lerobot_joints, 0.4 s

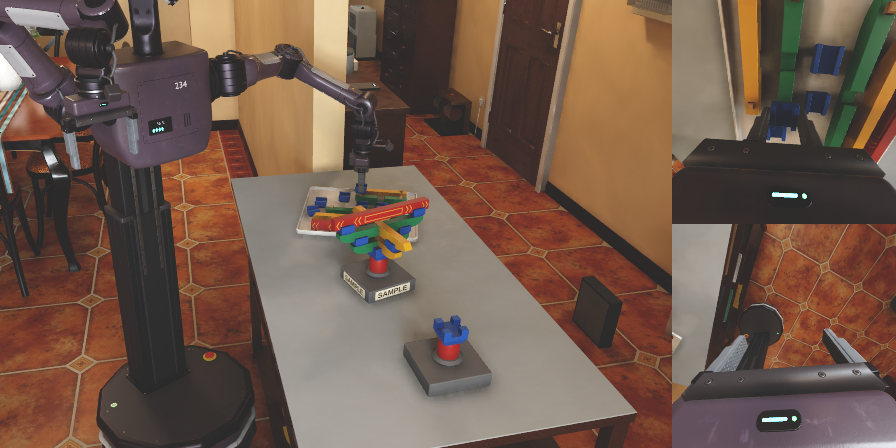R joints -7 146 26 103 -84 57 124, 410 -305 497, 0 0 -100, 0 -100 0, 110. L joints 97 112 -121 80 -65 2 -80, 190 664 70, 0 0 -100, 65 -76 0, 37. Torso joints 816. Base. Camera 1574 -817 977, -63 62 -46, 69 72 2
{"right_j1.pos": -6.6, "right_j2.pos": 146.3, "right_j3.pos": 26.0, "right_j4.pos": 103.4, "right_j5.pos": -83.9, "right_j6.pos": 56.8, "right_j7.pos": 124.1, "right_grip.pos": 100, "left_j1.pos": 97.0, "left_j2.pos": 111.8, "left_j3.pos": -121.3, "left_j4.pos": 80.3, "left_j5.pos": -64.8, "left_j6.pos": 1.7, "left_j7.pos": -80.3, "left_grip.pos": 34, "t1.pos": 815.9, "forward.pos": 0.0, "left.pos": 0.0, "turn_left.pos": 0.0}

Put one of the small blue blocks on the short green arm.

{"right_j1.pos": -6.6, "right_j2.pos": 146.3, "right_j3.pos": 26.0, "right_j4.pos": 103.4, "right_j5.pos": -83.9, "right_j6.pos": 56.8, "right_j7.pos": 124.1, "right_grip.pos": 100, "left_j1.pos": 97.0, "left_j2.pos": 111.7, "left_j3.pos": -121.2, "left_j4.pos": 80.6, "left_j5.pos": -64.9, "left_j6.pos": 1.6, "left_j7.pos": -80.0, "left_grip.pos": 0, "t1.pos": 815.9, "forward.pos": 0.0, "left.pos": 0.0, "turn_left.pos": 0.0}
